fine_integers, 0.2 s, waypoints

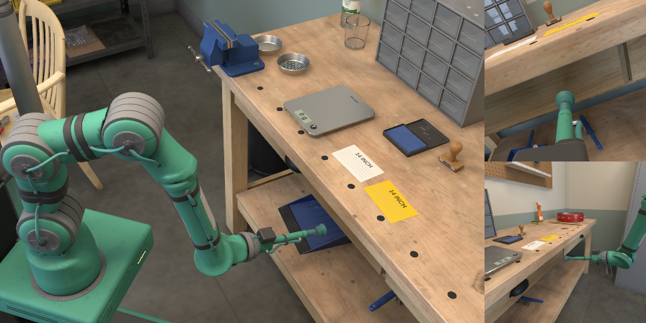R 600 310 788, 68 69 -24, 66 -73 -20, 40. Camera 705 -649 1865, -23 71 -67, 95 31 0
59957,30982,78769,-20121,-5997,-14399,4000

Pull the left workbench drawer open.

60656,31879,77966,-18887,-7512,-15137,4000
